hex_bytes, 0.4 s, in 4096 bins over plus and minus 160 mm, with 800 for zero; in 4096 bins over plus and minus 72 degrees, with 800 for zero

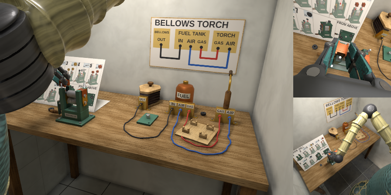R -389 263 965, 23 70 68, 94 0 -33, 31. Base. Camera 474, 1 34 94, 100 -3 0

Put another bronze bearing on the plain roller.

7B78058577FA8097FACE0800800800
